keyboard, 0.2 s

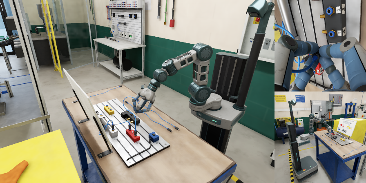R 0 590 946, -52 82 -22, 81 40 -42, 7, tips 0 -17 154, 10 0 152, 0 9 151, -15 0 154. Base. Camera 706, 0 43 90, 100 1 0

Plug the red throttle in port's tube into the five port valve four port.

> a1 f1 i1 l2 x7
